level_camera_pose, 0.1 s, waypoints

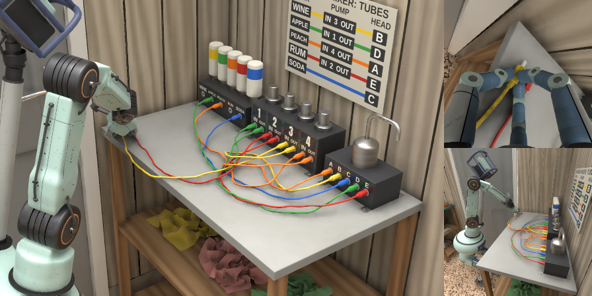R -312 952 1865, -18 68 71, 76 -36 54, 8, tips 0 -14 145, 7 3 142, -12 9 145. Base. Camera 975, 1 48 88, 100 -1 0
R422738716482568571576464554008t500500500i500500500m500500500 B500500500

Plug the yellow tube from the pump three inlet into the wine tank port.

R422731716482568571576464554000t500502499i503503502m502494498
